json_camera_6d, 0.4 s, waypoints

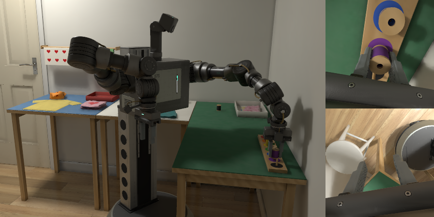R -62 121 1230, -1 97 25, -65 -20 73, 51. L 497 203 1354, -1 97 25, 98 6 -18, 31. Base. Camera 1332, 1 -97 -25
{"right": {"position": [-0.062, 0.121, 1.230], "rotation": [-0.758, 0.152, -0.634, -0.652, -0.196, 0.732], "gripper": 0.051}, "left": {"position": [0.497, 0.203, 1.354], "rotation": [0.188, -0.244, 0.951, 0.982, 0.056, -0.180], "gripper": 0.031}, "base": [0.000, 0.000, 0.000]}

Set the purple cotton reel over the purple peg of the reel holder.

{"right": {"position": [-0.061, 0.121, 1.231], "rotation": [-0.758, 0.152, -0.634, -0.652, -0.196, 0.732], "gripper": 0.051}, "left": {"position": [0.497, 0.213, 1.356], "rotation": [0.197, -0.236, 0.952, 0.980, 0.058, -0.188], "gripper": 0.022}, "base": [0.000, 0.000, -0.001]}
